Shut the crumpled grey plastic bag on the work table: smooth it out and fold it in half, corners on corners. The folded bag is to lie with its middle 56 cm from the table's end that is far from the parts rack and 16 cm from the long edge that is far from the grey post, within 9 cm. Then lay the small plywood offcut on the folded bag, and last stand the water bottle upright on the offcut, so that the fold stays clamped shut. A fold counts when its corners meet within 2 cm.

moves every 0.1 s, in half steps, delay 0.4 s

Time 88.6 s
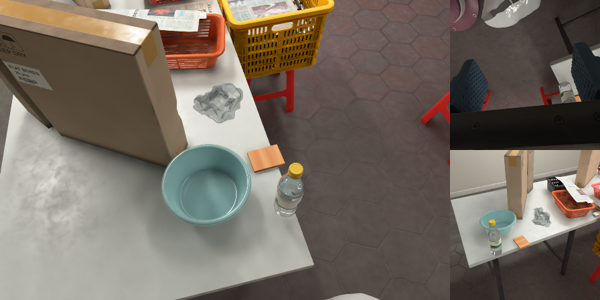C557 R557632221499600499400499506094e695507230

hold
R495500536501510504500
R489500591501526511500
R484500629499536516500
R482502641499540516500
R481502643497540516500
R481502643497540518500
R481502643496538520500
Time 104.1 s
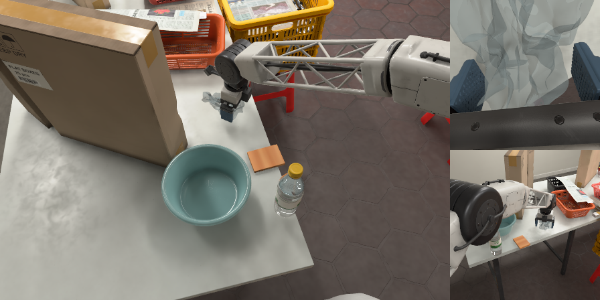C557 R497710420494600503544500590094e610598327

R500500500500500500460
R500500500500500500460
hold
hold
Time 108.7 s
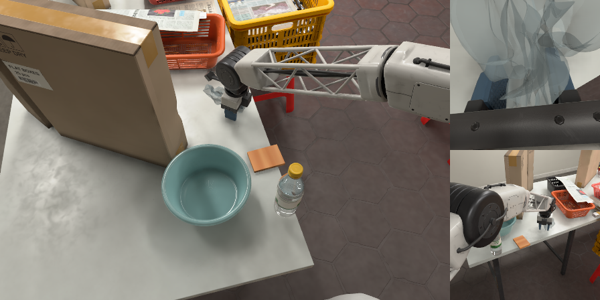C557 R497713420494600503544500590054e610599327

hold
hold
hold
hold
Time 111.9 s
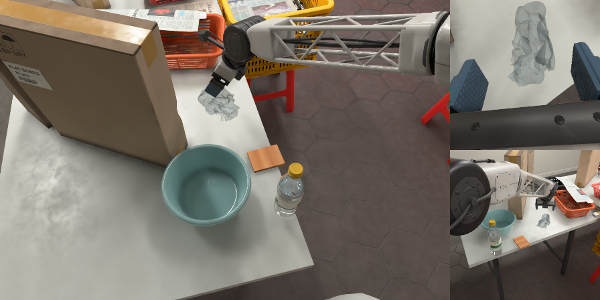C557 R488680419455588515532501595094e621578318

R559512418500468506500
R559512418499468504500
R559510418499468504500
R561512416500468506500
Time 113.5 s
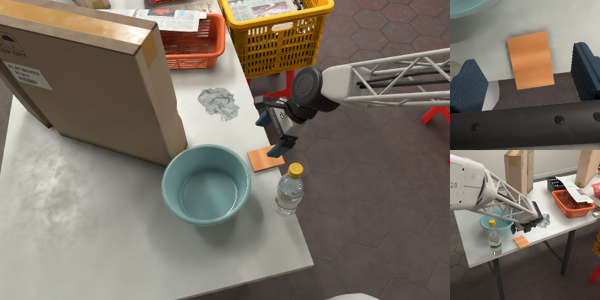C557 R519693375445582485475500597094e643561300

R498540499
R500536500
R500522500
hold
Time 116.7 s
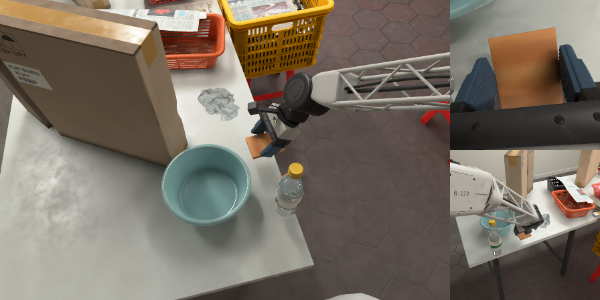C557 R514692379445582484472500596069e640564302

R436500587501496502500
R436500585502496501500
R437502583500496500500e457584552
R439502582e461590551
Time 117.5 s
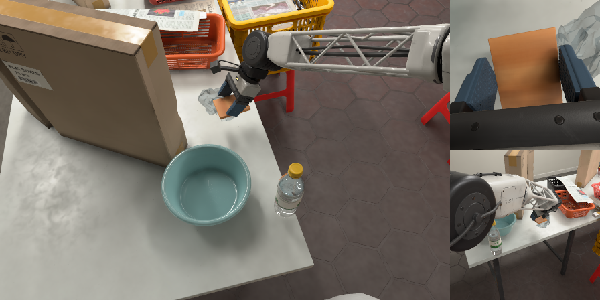C557 R488690415447582480466501594069e623590324

R483506522
R494500505
hold
hold
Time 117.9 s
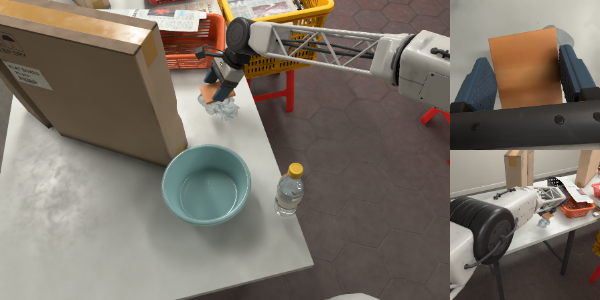C557 R480692426447582479464500593069e616608333

R504522501
R506542502
R506550500
R504538499
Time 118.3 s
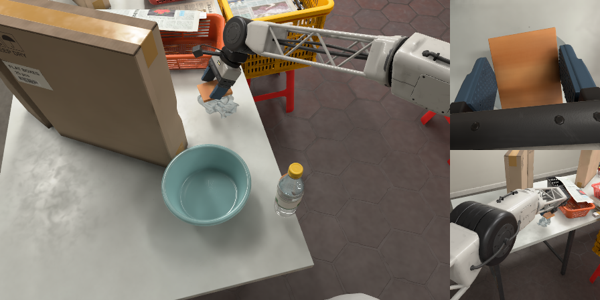C557 R479692427446582480464500593069e616609333

R502532501
R502530501
R501528498
R501528498
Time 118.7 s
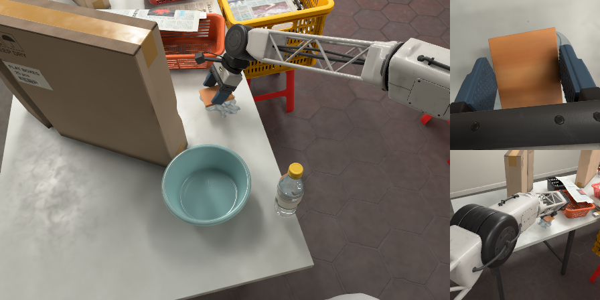C557 R480700427446582480464500593069e615612334

R501530498
R501532498
R501532498
R501530498
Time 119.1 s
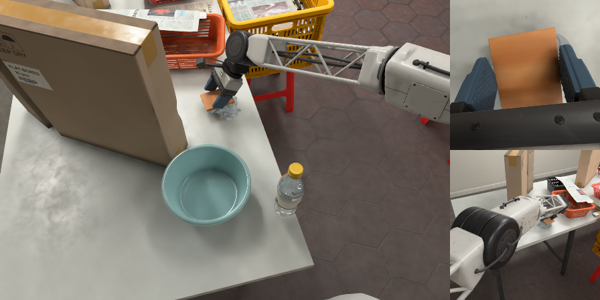C557 R480704427446582480464499593069e615614335

R501530496498500499500
R501530498
R501528496
hold
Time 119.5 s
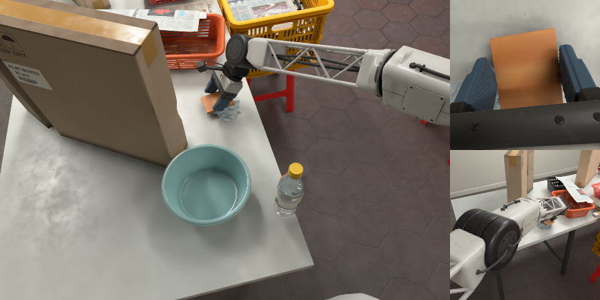C557 R480707427446582480464499593069e614616335

hold
hold
hold
hold
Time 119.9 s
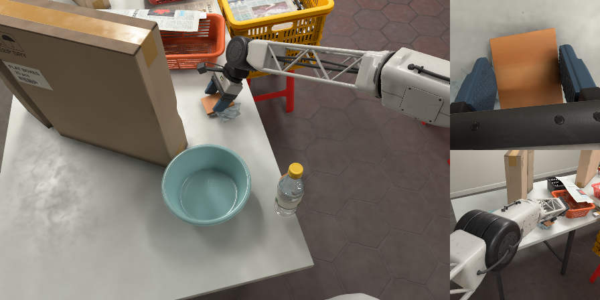C557 R480708428446582480464499593069e614616335

hold
hold
hold
hold
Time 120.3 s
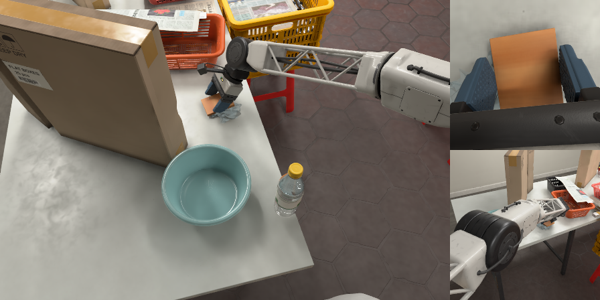C557 R480709427446582480464500593069e614617335

hold
hold
R501504498
R501496498
R501490498
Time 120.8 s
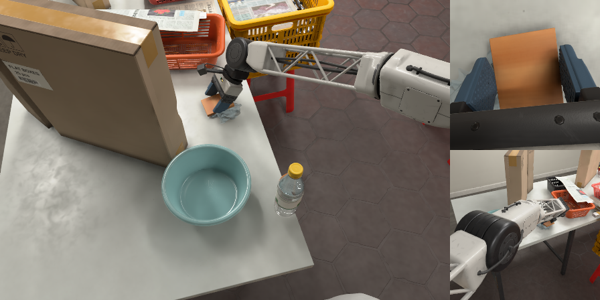C557 R480710427446582479464500593069e614617335

R500486500
R500484500
R500484500
R498488499
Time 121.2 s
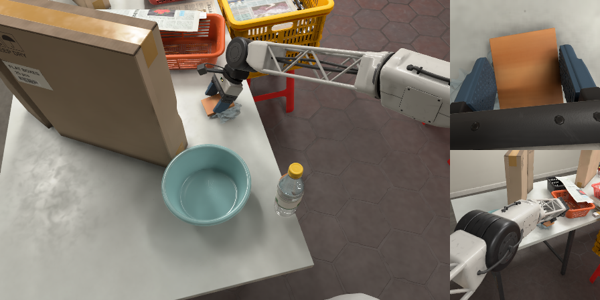C557 R480709427446582479464500593069e614616335

hold
hold
hold
hold
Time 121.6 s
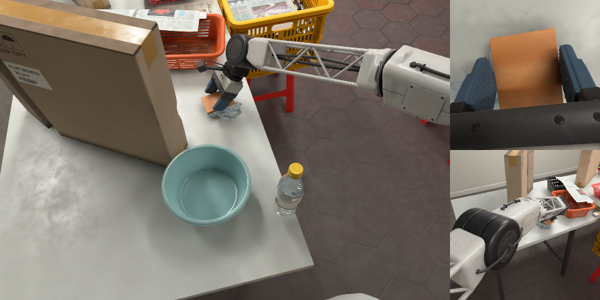C557 R480706427446582479464500593069e614615335

R500476500
R502454499
R506446495
R511460491e512474487
R520476481
R526486477
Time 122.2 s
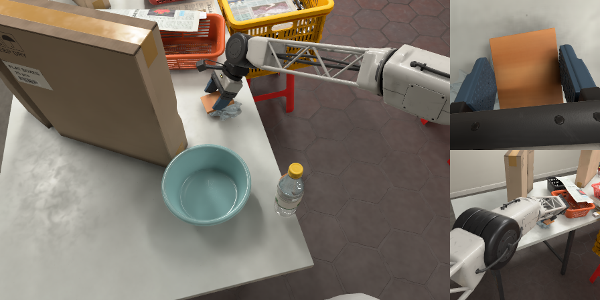C557 R480703427446582479464500593069e615612334

R520496483
hold
R501500498
hold
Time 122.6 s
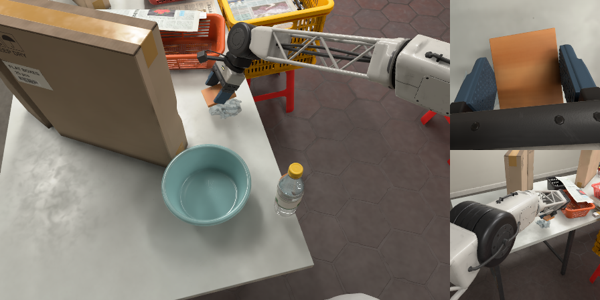C557 R483695424446582480464500593069e619605331

hold
hold
hold
hold
R503516497
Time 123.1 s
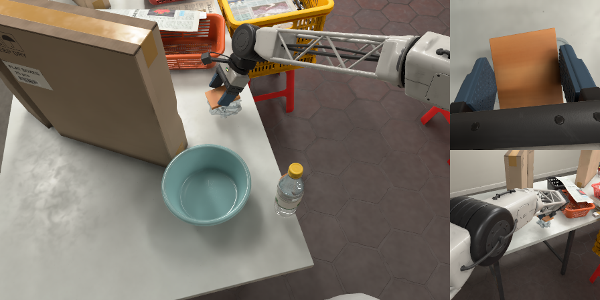C557 R485695423446582479464500593069e619604330

R506532495
R506536495
R502526499
R502522501
R500522500
R500520500
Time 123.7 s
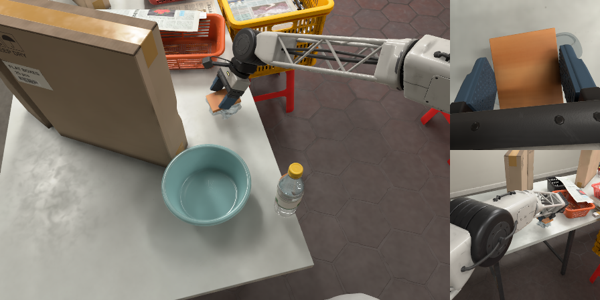C557 R486700422446582479464500593069e619605331

R500522500
R500522500
R500524500
R500522500
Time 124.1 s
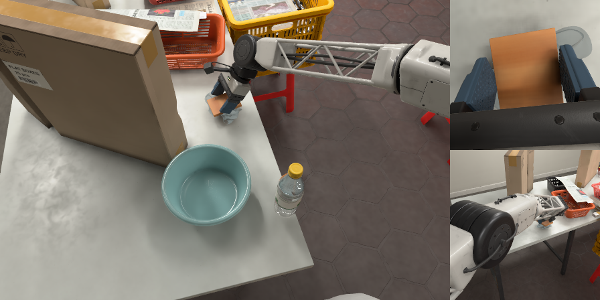C557 R486704422446582479464500593069e619607331

R500520500
R501522498
R501524498
R501526496
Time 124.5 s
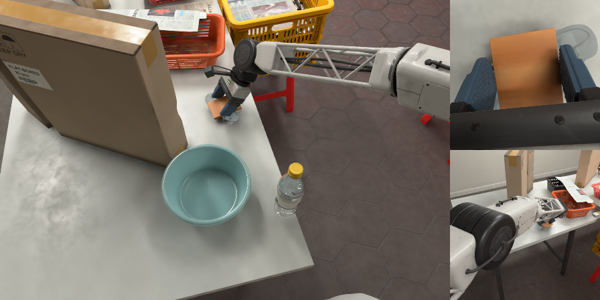C557 R486707422446582479464500593069e618609332

R501526496
R501524496
hold
hold
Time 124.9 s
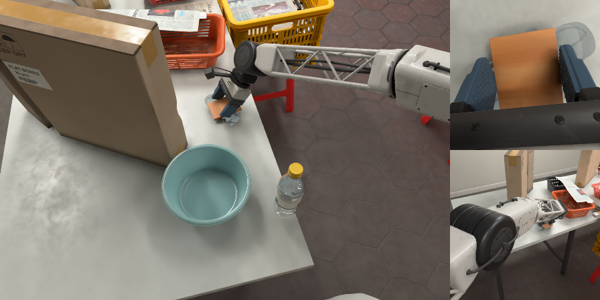C557 R486709422446582480464499593069e618610332

hold
hold
hold
hold
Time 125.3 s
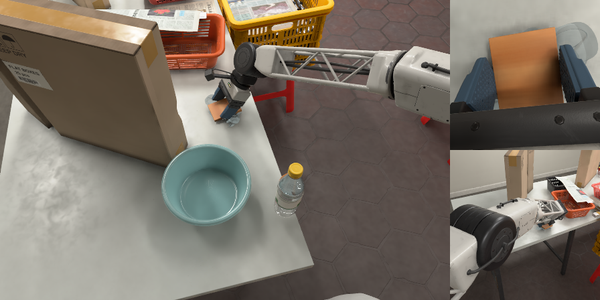C557 R486710422446582479464500593069e618610332

R499508498
R499502498
R499494498
R501488498
R500484500
R500484500
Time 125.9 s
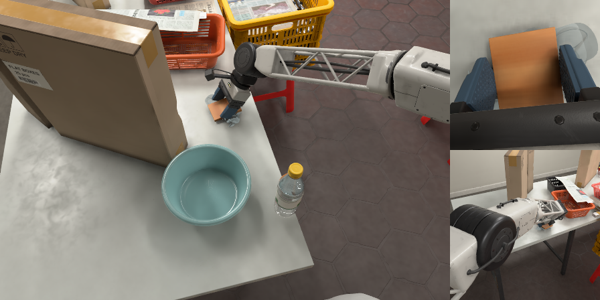C557 R486710422446582480464500593069e618610332

R500488500
hold
hold
hold
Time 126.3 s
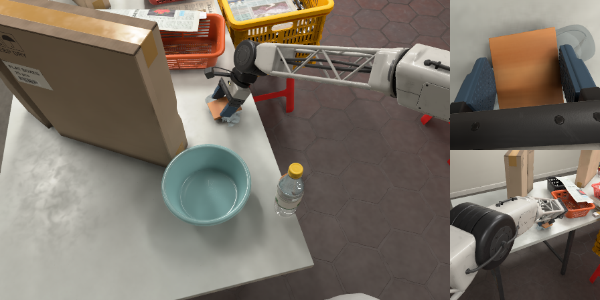C557 R486706422446582479464500593069e618608332

hold
R500504500
R500508500500500500525
hold
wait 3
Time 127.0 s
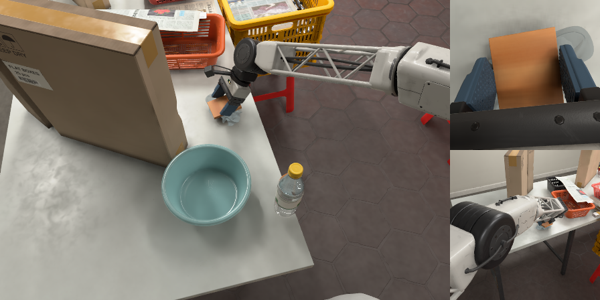C557 R486707422446582479464500593069e618608332

hold
hold
R498498499
hold
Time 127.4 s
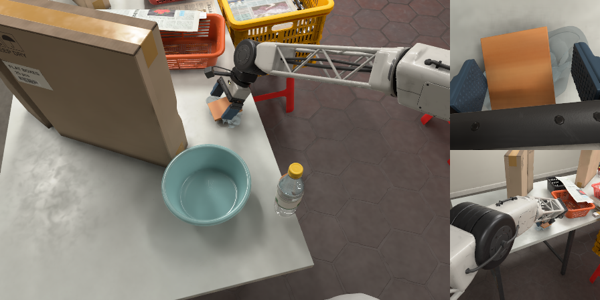C557 R486707422446582479464500593094e618608332

hold
R500494500
R500464500
R500430500
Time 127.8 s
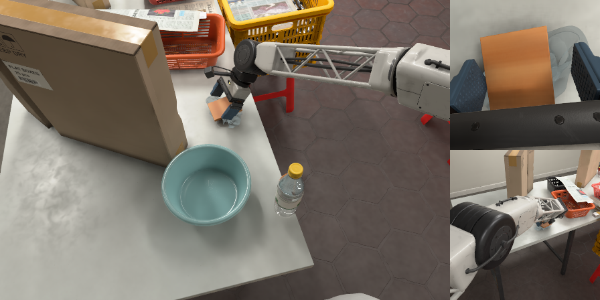C557 R486707422446582479464500593094e618608332

R500410500e514462488
R502410501
R500412500
R500416500
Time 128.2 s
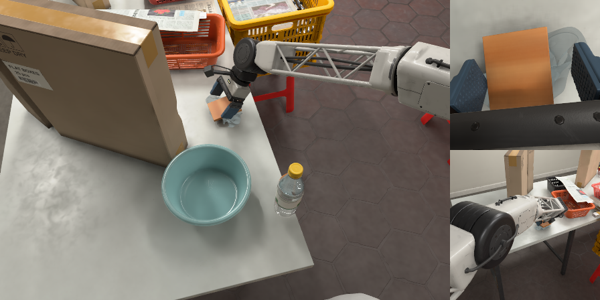C557 R486702422446582479464500593094e619604331

R500446500
hold
hold
hold
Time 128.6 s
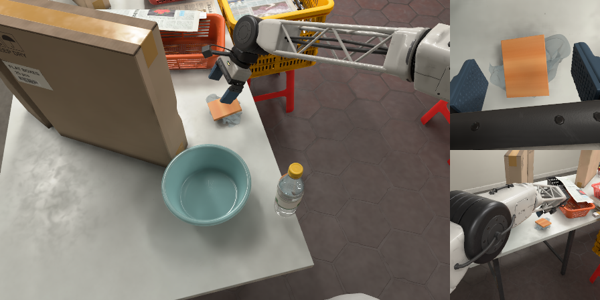C557 R486683422446582479464500593094e622596328

hold
R512468474502506499500e513436477
R527434446503514497497e527382452
R536412430505516497500e539358435
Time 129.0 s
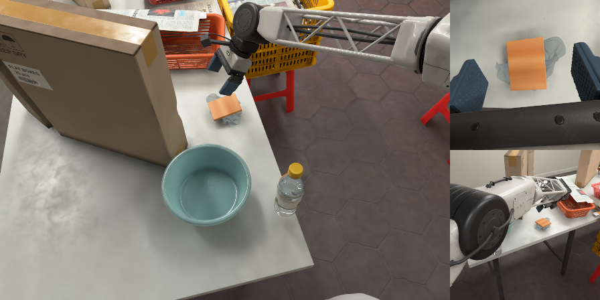C557 R486679422446582479464500593094e622595328

R541432427504516495500e541380433
R541438422506516495500
R542442419505516497500
R543450413505516497497
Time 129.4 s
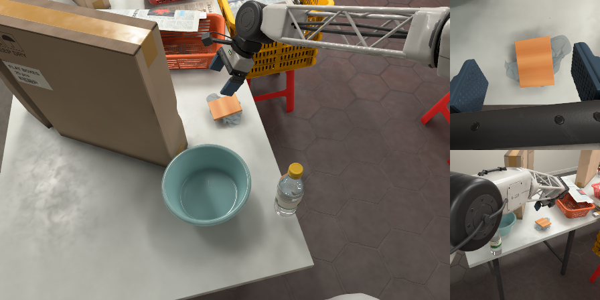C557 R490670415446582484470499595094e627576320

R546454412505516497495
R547462410505516497500
R547468408504516499500
R550474406504516499500
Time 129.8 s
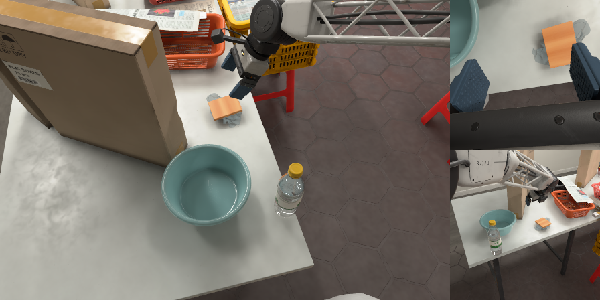C557 R498657398446584494482496598088e637556304

R548478404502514499497
R549486402496512499500
R549490402494512500500
R551496401492512500500
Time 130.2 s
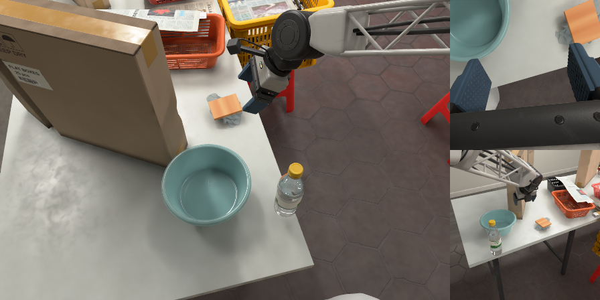C557 R508649379446584504494492599086e649541288

R551502401492512500497
R549506400492512500500
R545510407492510500500
R528506442494506500500
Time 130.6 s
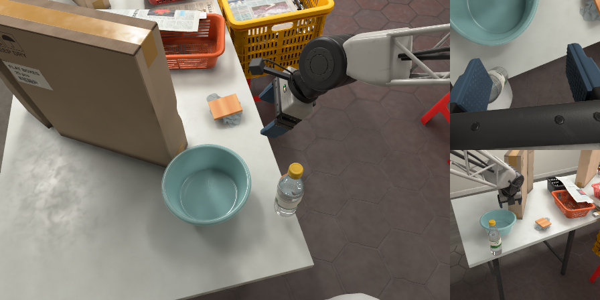C557 R519647358447584507503494600083e661531274

R511504478
hold
R499500502500500500500
hold
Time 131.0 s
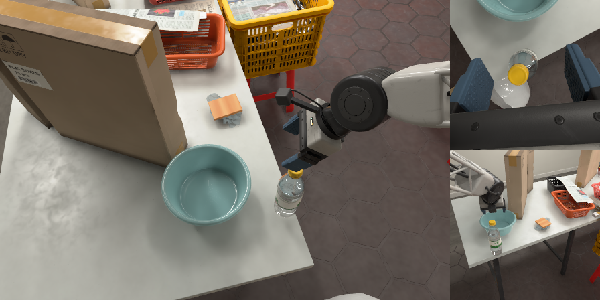C557 R529648338447585507511499599080e670526264

R499516502
R499544502
R500564500
R500566500
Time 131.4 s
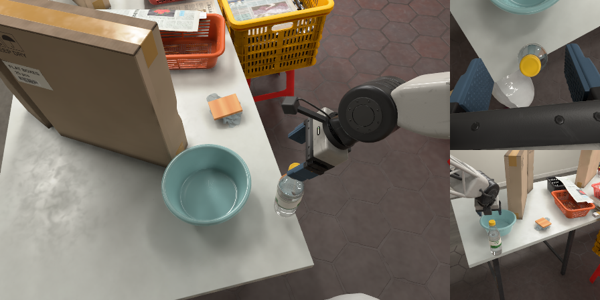C557 R529648338447584506512500599080e670526264

R498560501
R500558500
R500544500
R500520500
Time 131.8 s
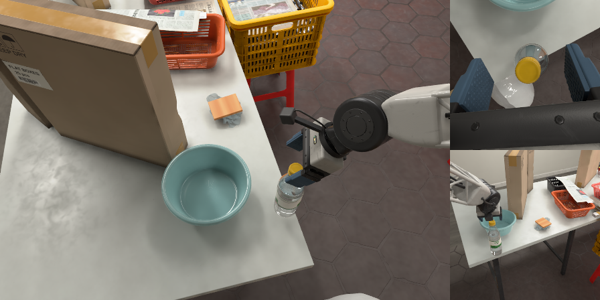C557 R529659338447584506512500599080e666529267

hold
hold
hold
R500500500500500500460
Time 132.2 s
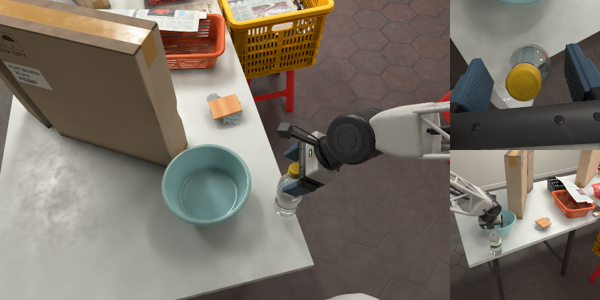C557 R529668338447584506512500599080e663533269

R500500500500500500460
R500500500500500500460
hold
R500500500500500500460
R500500500500500500460
R500500500500500500460
hold
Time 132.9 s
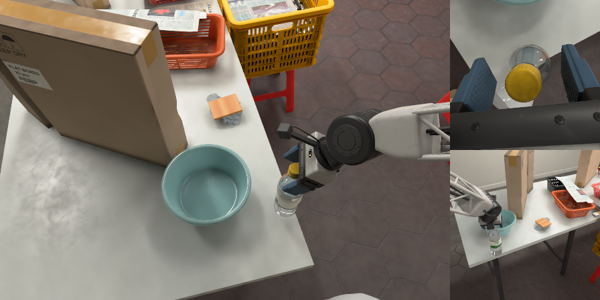C557 R529668338447584506512500599058e663533269

hold
hold
hold
hold
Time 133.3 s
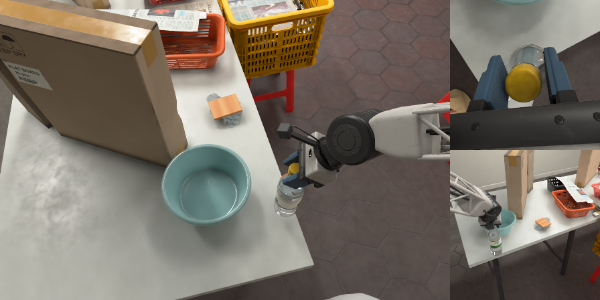C557 R529668338447584506512500599034e663533269

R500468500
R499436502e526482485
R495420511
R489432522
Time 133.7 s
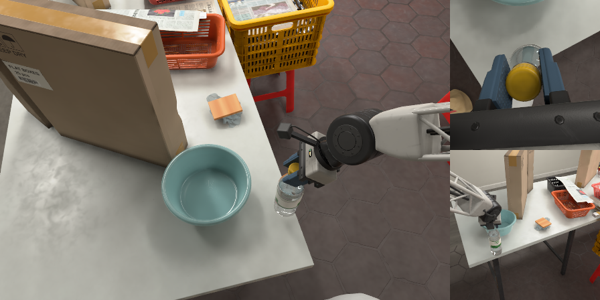C557 R529668338447584507512500599031e663533269

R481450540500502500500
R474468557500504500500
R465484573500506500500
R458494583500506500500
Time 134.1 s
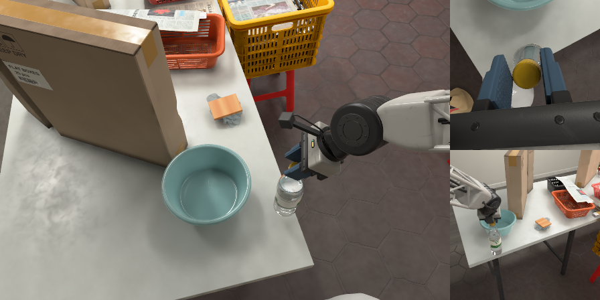C557 R528654340447584507512500599033e667529267

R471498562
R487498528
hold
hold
